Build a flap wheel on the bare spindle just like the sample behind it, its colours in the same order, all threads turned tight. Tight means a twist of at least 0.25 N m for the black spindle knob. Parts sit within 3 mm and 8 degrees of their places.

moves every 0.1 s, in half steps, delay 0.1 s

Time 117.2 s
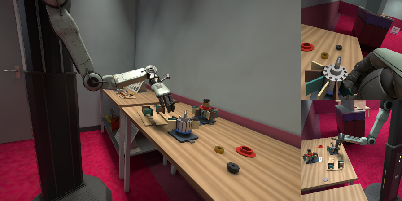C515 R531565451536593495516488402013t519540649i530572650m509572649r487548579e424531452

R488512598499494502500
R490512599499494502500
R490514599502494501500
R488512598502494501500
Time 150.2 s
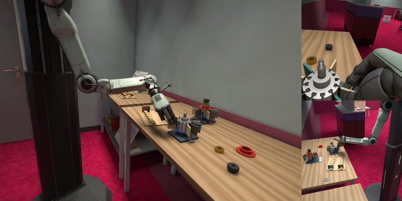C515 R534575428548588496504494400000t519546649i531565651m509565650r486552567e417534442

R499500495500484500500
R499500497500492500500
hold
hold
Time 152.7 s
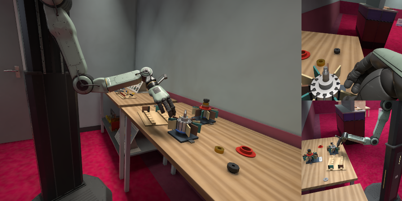C515 R529564439548588501516493402015t519539648i531573650m509573650r486549579e413535443

R460504590497496501500
R459510592497496501500
R459512592497494501500
R459512592
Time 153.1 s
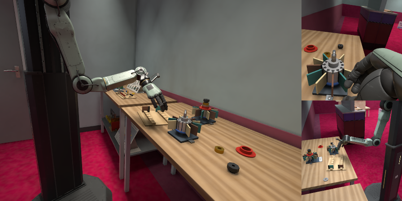C515 R521565456548588500518490402015t519539648i531573650m509573650r486549579e409536446

R459514592500496500500
R459514592500494500500
R459512592499494502500
R459512592499496502500
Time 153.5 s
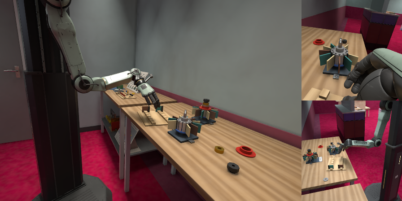C515 R510568479548588501522489403015t519539648i531573650m509573650r486549579e408535451

R461512593497496501500
R459514592
R461514588500496500500
R462514587499494502500
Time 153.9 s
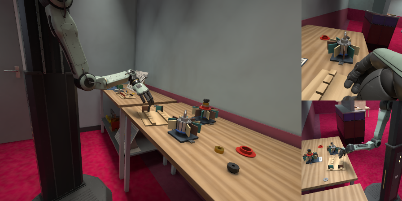C515 R503571497549587500524487404015t519539648i531573650m509573650r486549579e409533460

R463514581499496502500
R468516572500496500500
R477520554
R484518535
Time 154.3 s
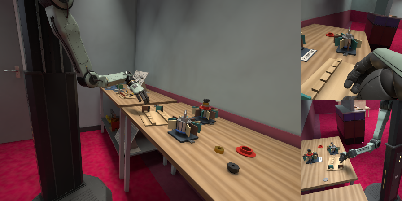C515 R496574512549587500526486405015t519539648i531573650m509573650r486549579e410531468

R491512515
hold
hold
hold
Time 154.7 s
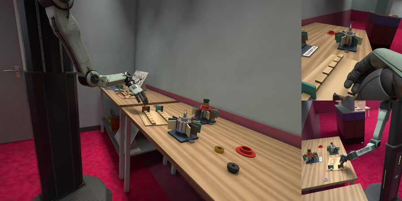C515 R495576514549587501526486405015t519539648i531573650m509573650r486549579e410530469

R501518498
R501536498
R501536498
R500526500500498500500
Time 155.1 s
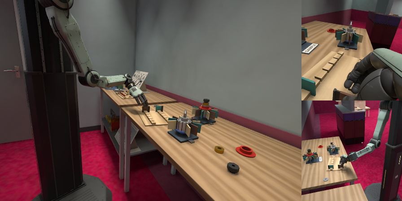C515 R495582514549587501526486405015t519539648i531573650m509573650r486549579e410530470

R500514500
hold
hold
hold
hold
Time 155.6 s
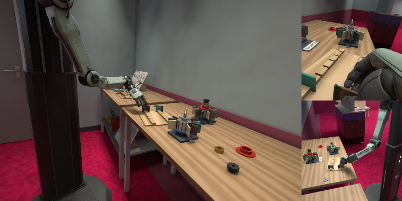C515 R495584514549587501527486405015t519539648i531573650m509573650r486549579e410530469

Rt500502500i500497500m500496500
Rt500504500i500496500m500495500
Ri500495500m500495500
Rt500504500i500495500m500494500
Rt500503500i500495500m500494500
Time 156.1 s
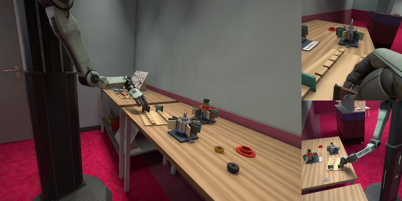C515 R495584514549587501527486405005t519543648i531567650m509567650r486549579e410530469

Rt500503500i500495500m500495500
Rt500502499i500499499m499498499
Rt501508497i499497498m499497497r500500498
Rt502514495i498495497m499494496r500500496
